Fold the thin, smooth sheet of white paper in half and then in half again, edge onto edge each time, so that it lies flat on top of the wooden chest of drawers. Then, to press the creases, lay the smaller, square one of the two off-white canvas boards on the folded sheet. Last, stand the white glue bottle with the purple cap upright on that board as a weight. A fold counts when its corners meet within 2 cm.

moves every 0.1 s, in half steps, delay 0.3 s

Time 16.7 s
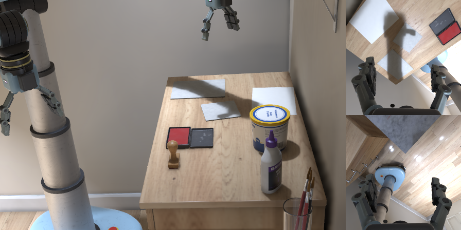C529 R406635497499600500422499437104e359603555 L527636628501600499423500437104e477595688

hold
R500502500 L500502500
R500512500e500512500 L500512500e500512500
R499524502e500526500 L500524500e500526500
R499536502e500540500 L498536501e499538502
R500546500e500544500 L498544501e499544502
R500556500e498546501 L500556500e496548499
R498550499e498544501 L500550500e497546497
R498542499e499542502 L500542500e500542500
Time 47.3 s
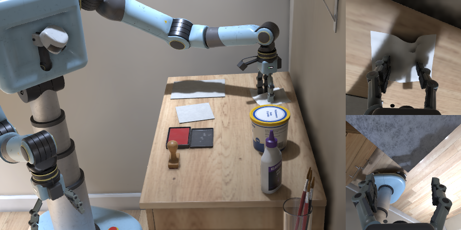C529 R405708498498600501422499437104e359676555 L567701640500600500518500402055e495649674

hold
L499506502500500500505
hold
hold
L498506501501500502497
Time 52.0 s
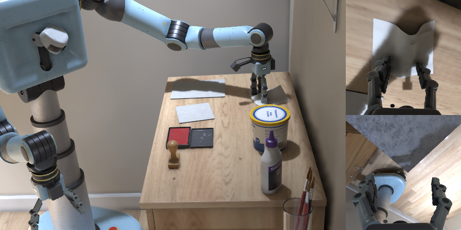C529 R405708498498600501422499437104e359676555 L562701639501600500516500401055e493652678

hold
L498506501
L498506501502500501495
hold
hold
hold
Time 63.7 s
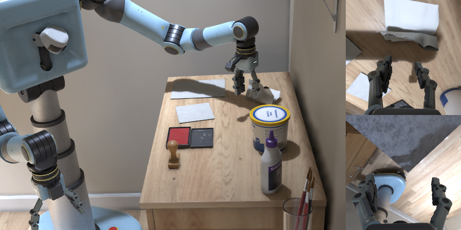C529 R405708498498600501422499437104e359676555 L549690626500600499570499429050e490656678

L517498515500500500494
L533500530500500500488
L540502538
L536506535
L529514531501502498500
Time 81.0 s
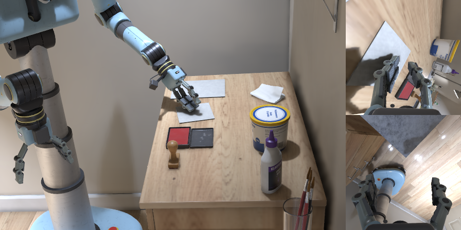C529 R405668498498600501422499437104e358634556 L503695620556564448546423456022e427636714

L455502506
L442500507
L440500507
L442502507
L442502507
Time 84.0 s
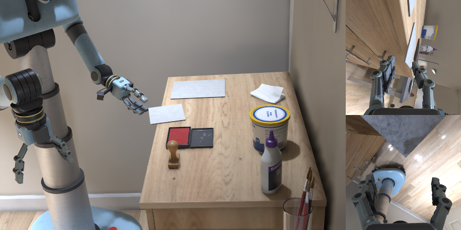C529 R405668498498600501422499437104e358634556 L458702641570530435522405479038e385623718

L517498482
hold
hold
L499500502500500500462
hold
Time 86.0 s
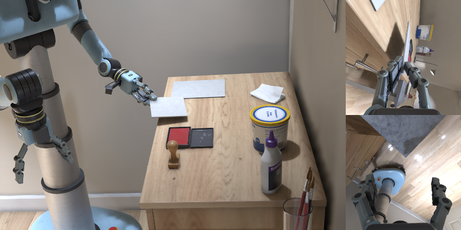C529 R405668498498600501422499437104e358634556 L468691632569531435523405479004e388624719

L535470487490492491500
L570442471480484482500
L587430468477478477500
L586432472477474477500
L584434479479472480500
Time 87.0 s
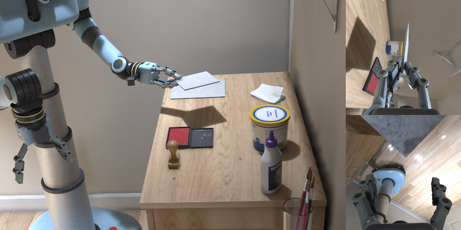C529 R405668498498600501422499437104e358634556 L493670624587501450503400504004e399635709

L577482506488462499500
L573494507491462504500
L568504508494460509500
L562514507494460513500
L557522505498464516500
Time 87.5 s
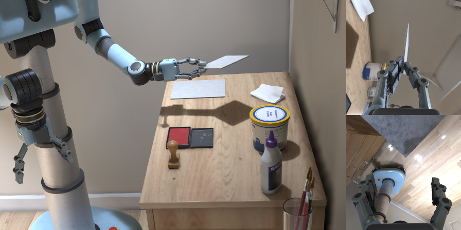C529 R405668498498600501422499437104e358634556 L515661624597489481492402517004e411644695

L551530503499466518500
L543534501502466523500
L538538498503468528500
L530542496505472528500
L524542494505474528500
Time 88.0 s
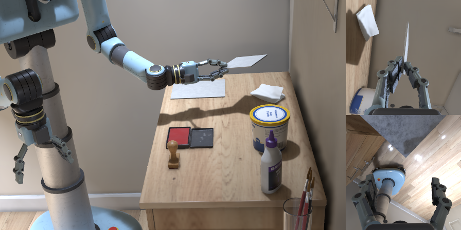C529 R405668498498600501422499437104e358634556 L531665626599499514496402519004e424648678

L522544496506476531500
L527542499506478531500
L551536518504484524500
L573530536500492516500
L567534537
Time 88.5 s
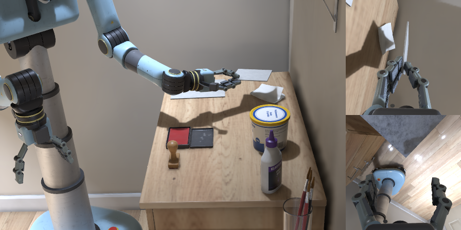C529 R405668498498600501422499437104e358634556 L539676625589522539517403516004e437647662

L543540526499500504500
L520544512499500502500
L507544504
L503546503498500501500
L503542503
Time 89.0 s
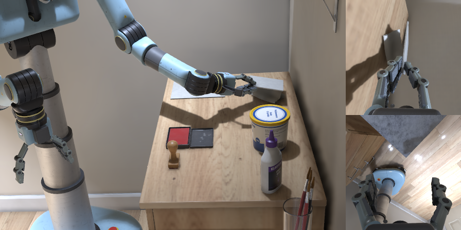C529 R405668498498600501422499437104e358634556 L554686632582532547528405516004e452642658

L502526501
L498510499499502502500
L498500499499500504500
hold
hold
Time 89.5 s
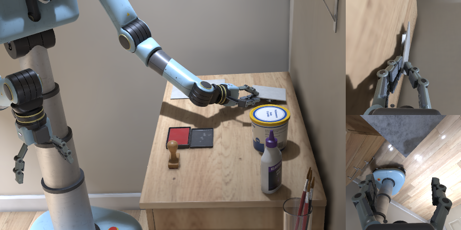C529 R405668498498600501422499437104e358634556 L556697633582533547528406517004e456640652

L505496503495500509519
L507492504489500518500
L505494503490500514500
L501498502495500509512
L500500500494500513500
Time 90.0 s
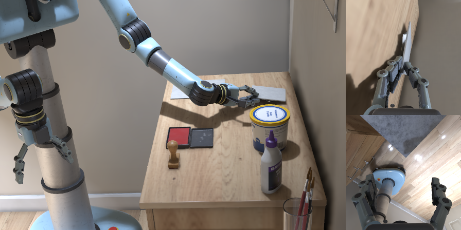C529 R405668497498600501422499437104e358634556 L556697633581537546532407518005e456640654

L500498500488500522500
L499500502484500527500
L496502499484500529500
L489502495484500529500
L480500488484500527500
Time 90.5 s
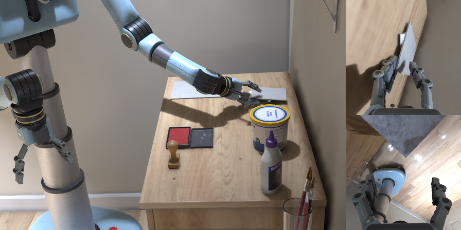C529 R405668497498600501422499437104e358634556 L556696633574552542545414526027e457640659

L471498484488500520500
L464492480492500512500
L466466480496500507500
L473440484
L486452492
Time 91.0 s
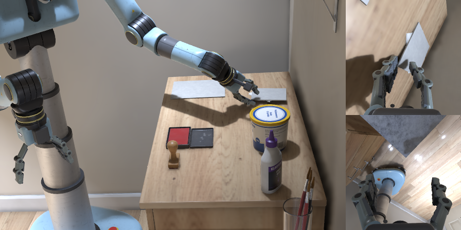C529 R405668498498600501422499437104e358634556 L553696631560573534563431536027e460639664

L494482498
L499498502
hold
L504494499501500498529
L519478491502504486500
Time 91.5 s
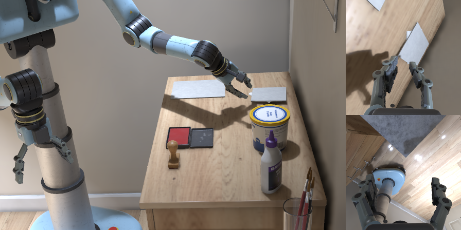C529 R405668498498600501422499437104e358634555 L547687628557575532566434537027e458640666

L536460481502508471540
L545448473504510464540
L545446471504510462540
L543444470504510462535
L538442467504512462526
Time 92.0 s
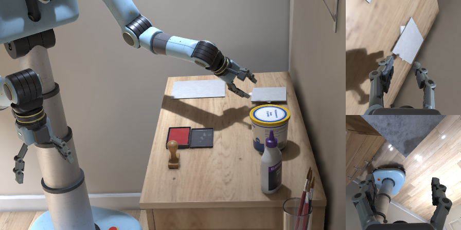C529 R405668498498600501422499437104e358634556 L551683626565569531560428535050e457641665

L533440461506516462500
L530440458506518464500
L525438455505518466500
L521436452507518467500
L516438448509520467500
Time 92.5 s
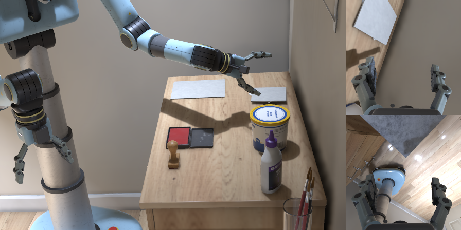C529 R405668498498600501422499437104e358634556 L562669617587542526535410526104e456641660

L509440442508522469500
L504440439510524470500
L500440438512524470500
L495446434512526472500
L492448431513526475500
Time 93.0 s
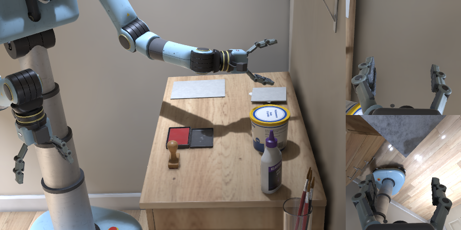C529 R405668498498600501422499437104e358634556 L567653604599513511511402516104e455640655

L488452430515526475500
L482454427515528477500
L479460426516528478500
L475462425518528478500
L472468426522526481500
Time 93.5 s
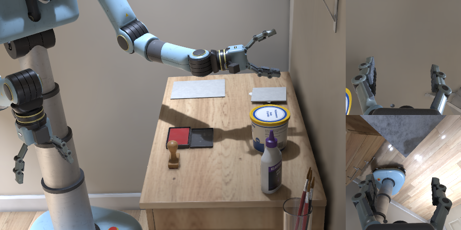C529 R405668498498600501422499437104e358634556 L566638586599488489488401504104e454640651

L470472426523526483500
L467478425523526483500
L464484426525526484500
L465490430527524485500
L466494433528524487500
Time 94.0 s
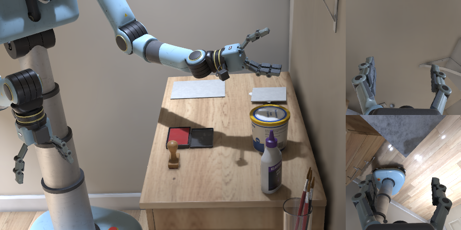C529 R405668498498600501422499437104e358634556 L559629566589475463470405491104e454639646

L468500435532522490500
L467504439532520490500
L466504441532518488500
L465506445532518488500
L465506447532518488500
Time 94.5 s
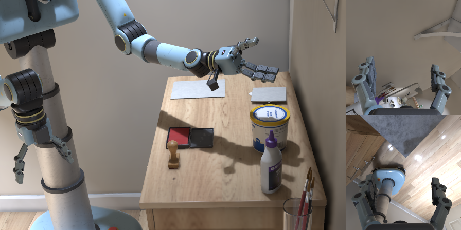C529 R405668498498600501422499437104e358634556 L550627547576478439455414476104e454638642

L464506451532520488500
L465504453533520486500
L466504458531518486500
L467508460531518486500
L467508462533516486500
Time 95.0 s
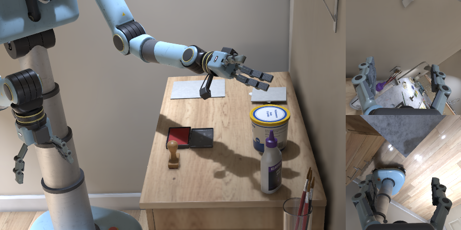C529 R405668498498600501422499437104e358634556 L541629532563491423442429461104e453636637

L472508467533514486500
L476512473534512489500
L484514481536510489500
L491514487536506489500
L499516496536500489500
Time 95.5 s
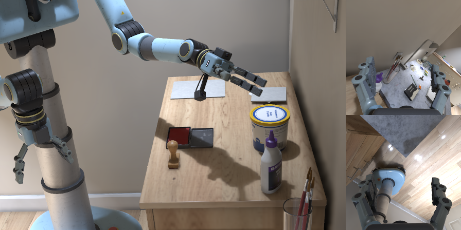C529 R405668498498600501422499437104e358634556 L533631521551508414427451452104e453633632

L503514503536496491500
L510512509538492492500
L515510514538490492500
L518508517536488491500
L518508519533488492500
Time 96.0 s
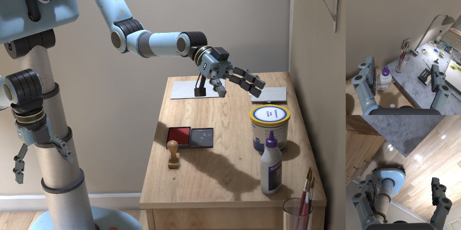C529 R405668498498600501422499437104e358634556 L531636519550531419422476442104e453630627

L511502513520492495500
hold
L499500502
L500498500500500500500
L500500500
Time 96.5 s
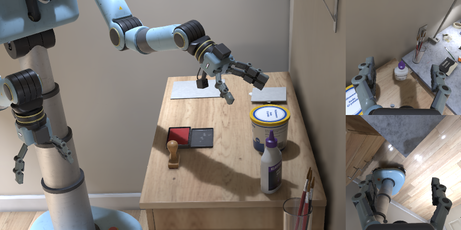C529 R405668498498600501422499437104e358634556 L536638522560548436427499432104e453627621

R500506500e498506499 L500506500e500506500
R499516502e498518499 L500518500e500518500
R499530502e500532500 L499530502e500532500
R500540500e500540500 L499540502e500542500
R500550500e498544499 L498550499e499546502
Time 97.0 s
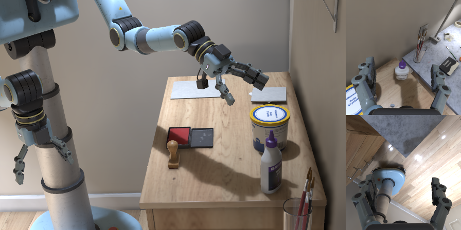C529 R405669498498600501422499437104e358634556 L536639523560548436427500432104e453627621

R500552500e498546501 L498554499e500546500
R499548502e498546501 L500548500e500546500
R499542502e498544499 L499542502e500544500
R499540502e498542499 L499540502e500542500
R500538500e501542498 L498538501e500542500
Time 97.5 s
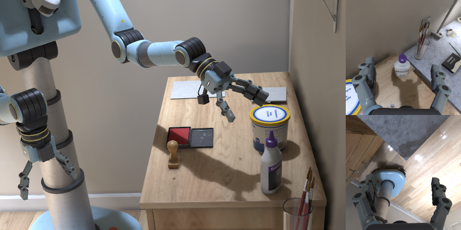C529 R405681498498600501422499437104e358645556 L536652523560548436427500432104e453637621

R498540499e501544498 L500540500e501544498
R500542500e501544498 L500542500e501544498
R499542502e500544500 L500542500e501544498
R499540502e501544498 L500538500e501544498
R499540502e501544498 L499540502e501546498
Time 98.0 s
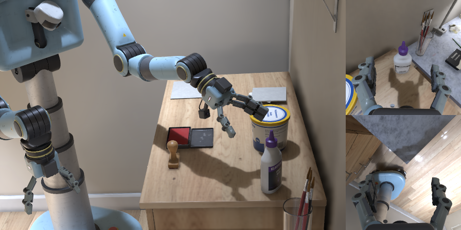C529 R405692498498600501422499437104e358656556 L536663523560548436427500432104e453649621

R500540500e501544498 L499540502e500546500
R500540500e501544498 L500540500e501544498
R500540500e501544498 L500538500e501544498
R500534500e501544496 L498532499e501544498
R500524500e502538494 L498522499e501540496
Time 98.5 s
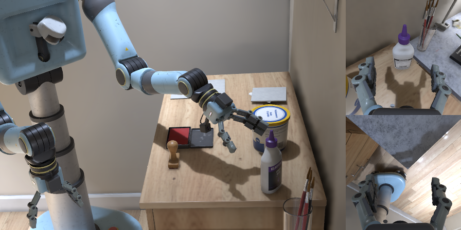C529 R405703498498600501422499437104e358668556 L536674523560548436427500432104e453661621

R500510500e501522496 L500508500e501522498
hold
hold
hold
hold
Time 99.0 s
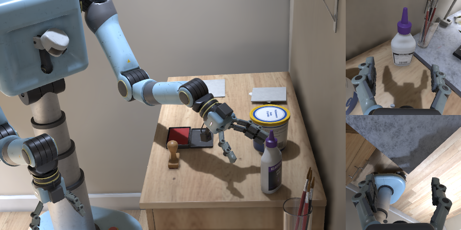C529 R405710498498600501422499437104e359678555 L536680522560548436427500432104e453671620

L517516482
L535528462
L544532452
L541526455502502501500
L535514462
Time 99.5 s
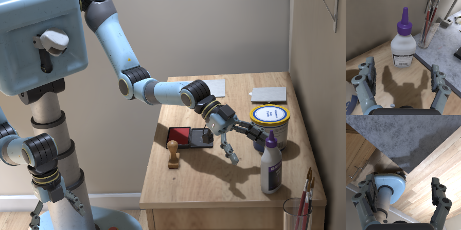C529 R405710498498600501422499437104e359678555 L538682520560548436427500432104e455669620

L529506469
L517502482
hold
hold
L500500500500500500460
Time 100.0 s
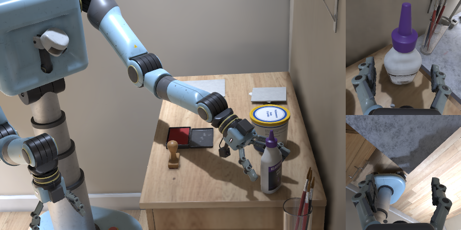C529 R405710498498600501422499437104e359678555 L548687509559549436426500432104e465654610

L500500500500500500460
L500500500500500500460
L499500502500500500460
L499498502500500500460
L499498502500500500460
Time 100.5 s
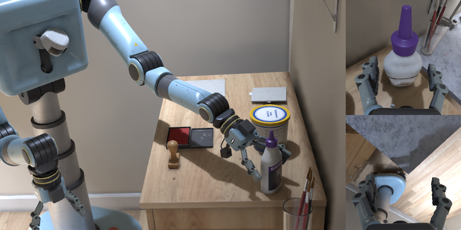C529 R405710498498600501422499437104e359678555 L548687509559549436426500432089e466652609

L500500500501500498490
L500498500501500498490
L498494499500500500490
L498468499
L500442500
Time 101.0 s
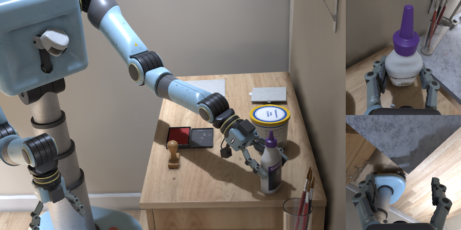C529 R405710498498600501422499437104e359678555 L548687509559549436426501432061e466652609

L500450500
L499478502
hold
hold
hold
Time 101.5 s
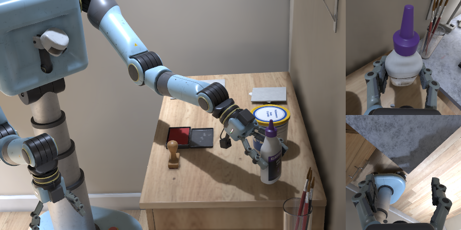C529 R405710498498600501422499437104e359678555 L548679509559549436426501432061e465652609

hold
L500496500
hold
hold
L498496501
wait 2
L516464525492490498500
L532430550484482498500
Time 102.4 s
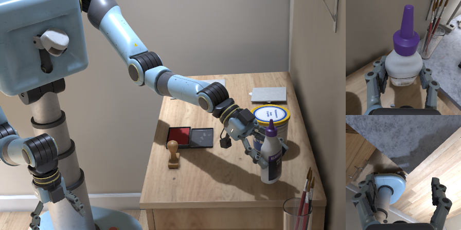C529 R405710498498600501422499437104e359678555 L548679509559549436426500432061e465653609

L538412566482480497500
L537418568484478500500
L538424573485476500500
L539430579487476501500
L539436587487474501500
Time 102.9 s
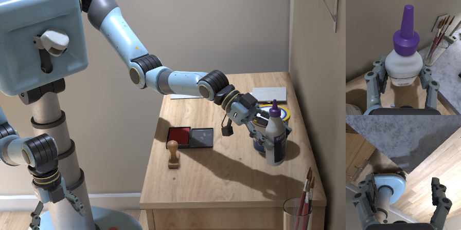C529 R405710498498600501422499437104e359678555 L553667518566543438433495426061e466658614

L538444591489472501500
L536456595491472502500
L537464601493470504500
L533478606495470505500
L530490610497470505500
